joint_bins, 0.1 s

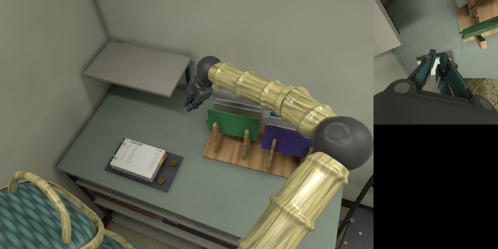R joints 116 24 63 96 -55 -55 93, 759 77 304, 0 38 -93, -59 -75 -31, 12. Torso joints 709. Base. Camera 91 -293 1213, 51 31 -80, 39 -92 -11

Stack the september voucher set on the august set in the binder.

133 120 122 121 125 119 142 27 128 128 128 128
